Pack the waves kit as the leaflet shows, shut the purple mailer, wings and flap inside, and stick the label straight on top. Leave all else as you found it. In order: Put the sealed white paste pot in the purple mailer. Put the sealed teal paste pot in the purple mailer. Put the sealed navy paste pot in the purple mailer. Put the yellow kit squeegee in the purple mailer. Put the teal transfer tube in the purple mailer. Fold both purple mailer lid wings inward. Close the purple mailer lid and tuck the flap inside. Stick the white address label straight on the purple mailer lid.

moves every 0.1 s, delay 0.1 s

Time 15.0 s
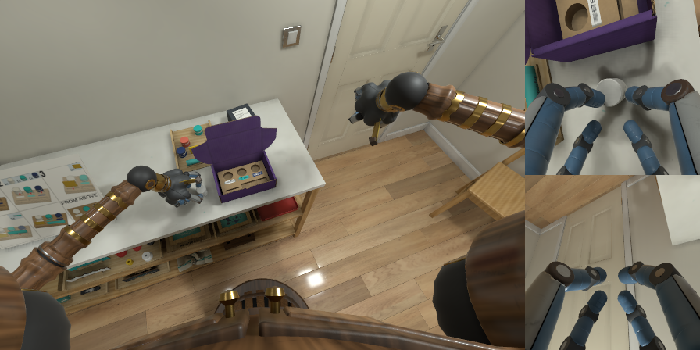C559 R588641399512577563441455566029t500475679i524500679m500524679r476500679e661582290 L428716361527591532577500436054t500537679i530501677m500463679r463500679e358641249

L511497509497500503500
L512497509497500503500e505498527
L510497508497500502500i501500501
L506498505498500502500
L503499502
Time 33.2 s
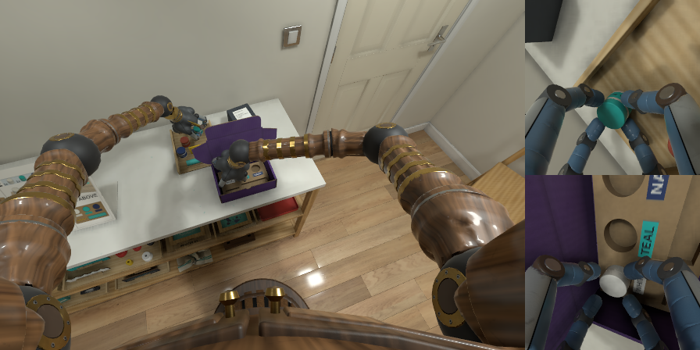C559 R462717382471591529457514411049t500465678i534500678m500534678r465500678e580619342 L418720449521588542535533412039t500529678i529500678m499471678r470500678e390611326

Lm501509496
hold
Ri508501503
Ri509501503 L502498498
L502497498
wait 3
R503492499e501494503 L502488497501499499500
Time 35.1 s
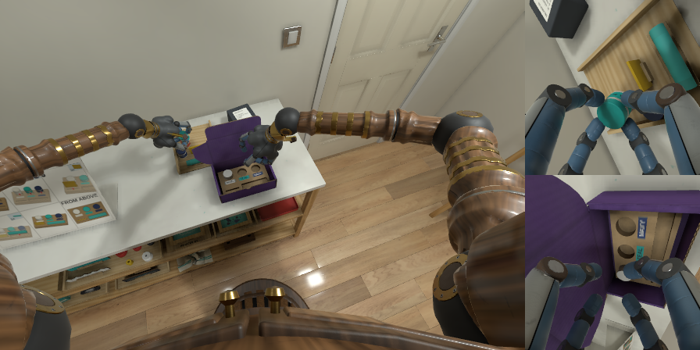C559 R492688387457588521453498412042t500469679i532500680m500531679r468500680e615603336 L411697416525579556554537425039t500529678i529500678m500471678r470500678e350600294

R543471514493501507500t500506497i491500496m500491496r509500496 L497491448502494495500e484521446
R542472515492501508500t500504500i496500500m500496500r504500500 L501492448502494496500e489523445
R542472516491501508500t500502500i496500499m500496499r503500499 L505493448501493497500e495525446
R541472520490501508500t500503499i494500498m500495498r505500498 L509495448501493497500e501526448
R539474523490501508500t500499500i501500500m500501500r499500500 L513496450500493498500e506528451
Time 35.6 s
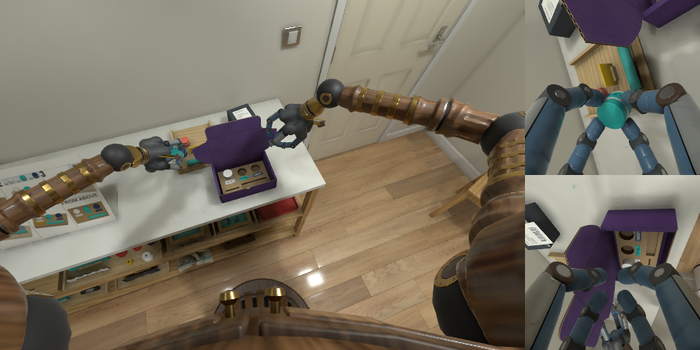C559 R516671397444582508453476415025t500476678i522500677m500521677r478500677e634594325 L411692385523574563567535435039t500529678i529500678m500471678r470500678e341615255

R536476527490501508500t500502500i498500500m500498500r502500500 L520497456500493499500e512531461
R534477530490501508500t500504499i495500498m500495498r505500498 L528498464500493499500e517532473
R530479529491501508500t500507497i490500496m500490496r509500496 L537500477499493500500
R525482525492501506500t500498501i503500502m500503502r497500502 L544501489498493501500
R519486519494501504500t500499501i502500501m500502501r498500501 L549502500498492502500t500493497i492499497m500508497r510501496
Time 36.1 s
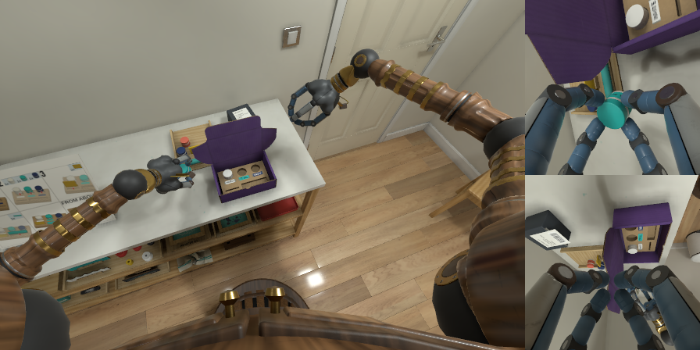C559 R532660411433574496456457421013t500482676i515500675m500515675r484500675e634596324 L425691370516574565575534443039t500529678i529500678m500471678r470500678e348629242

R513490513496500503500t500496503i507500504m500507504r494500504 L551503508498491502500e543543534
R507494506498500501500i504500502m500504502r497500502 L551505513498491503500e548540541
L550507516498491504500e553537543
L546508517499492504500e555532540
L542510516499492504500e554527535
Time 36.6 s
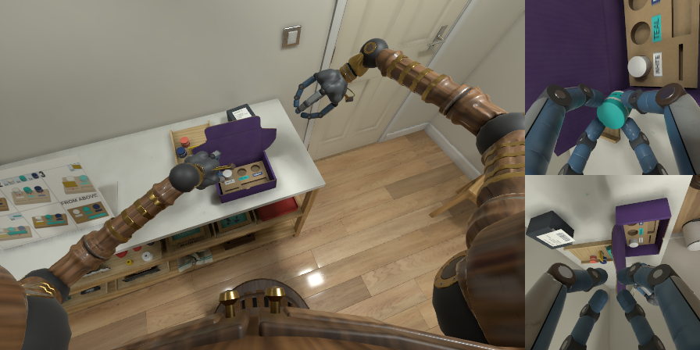C559 R536656415431572492457451424025t500477679i523500679m500522679r478500679e631595326 L451694376502577563581536454039t500529678i529500678m499471678r470501678e371651258

L539512515498492504500e553522531
L538515514499493504500e556520524
L535518512499493504500e561522513
L531523509499493505500e555518511
L527526506499494505500i492501496m501509496r510500495e547512508
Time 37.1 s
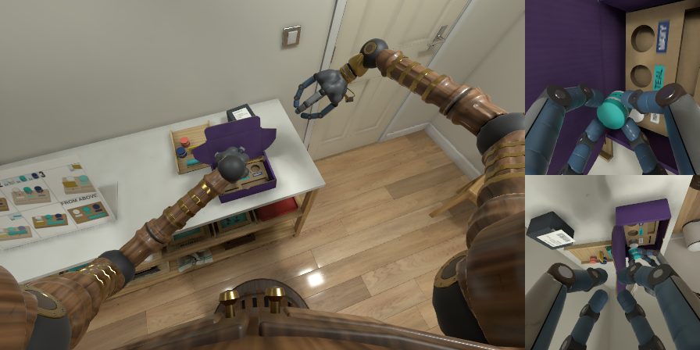C559 R536656415431572493457451424025t500477679i523500679m500523679r478500679e631595326 L470702384487579559584540464039t500529678i529500678m499471678r470501678e401664272

L517523504500496503500e536510499
L507519500501498501500e520507495
L501511498e507503498
Le502500501
L499500499500500500500
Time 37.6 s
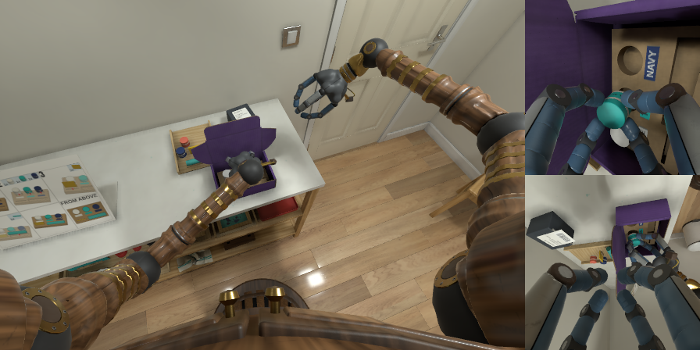C559 R536656415431572493457451424025t500477679i523500679m500523679r478500679e631595326 L477712386481579558584544469038t500529678i529501678m500471678r471501678e416668272

hold
hold
hold
hold
R498499498 L498500499
R497499498 L496500499
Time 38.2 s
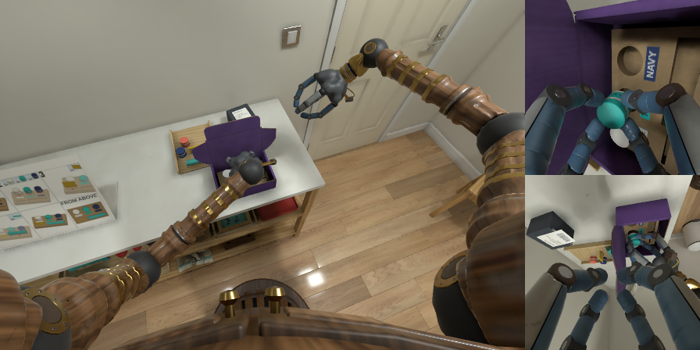C559 R536656415431572493457451424025t500477679i523500679m500523679r478500679e631595326 L477712386481579558584544469038t500529678i529501678m500471678r471501678e416668272

hold
hold
hold
L499502499499500499500
L499505500499500498500
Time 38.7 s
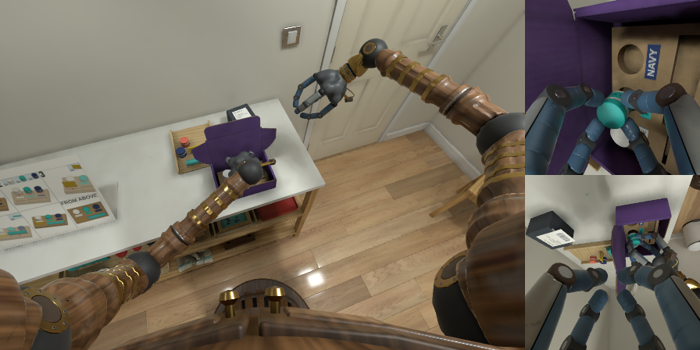C559 R536656415431572493457451424025t500477679i523500679m500523679r478500679e630595326 L476713386481580558585543469038t500529678i529501678m500471678r471501678e416668272

L499505500499500498500t500492496i492499497m501508497r509501496
L499504499
L499505498499500499500
L498506498497500499500
L497505501492500497500
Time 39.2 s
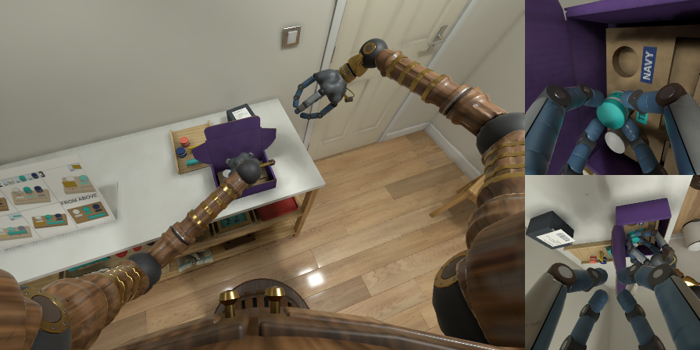C559 R536656415431572493457451424025t500477679i523500679m500523679r478500679e630595326 L476716386483581556586540468038t500529678i529500678m500471678r471501678e417669271

L498503503487500496500
L498501504489500497500
L499501502495501498500
hold
L499501499499500499500t500495498i496501498m499506498r507501497
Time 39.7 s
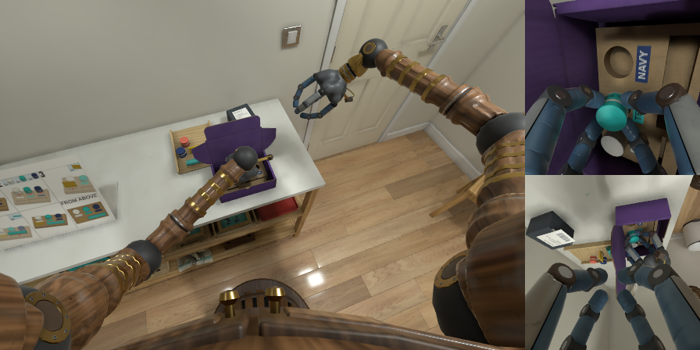C559 R536656415431572493457451424025t500477679i523500679m500523679r478500679e630595326 L476718387487589543587531462037t500528677i527500677m501472678r471500678e416666279

Lt500498499i499500499m500502499r502500499
Lt500501500i501500500m500499500r499500500
Lt500501500i501500500m500499500r499500500
Lt500502500i502500500m500498500r498500500
Lt500502500i502500500
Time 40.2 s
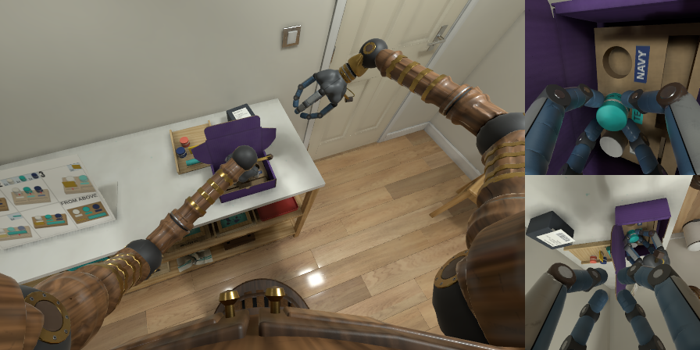C559 R536656415431572493457451424025t500477679i523500679m500523679r478500679e630595326 L476718387487590542587531462039t500529677i529500677m500470678r469500678e416666279

Lt500502500
Lm500499500r499500500
hold
Lt500501500
hold
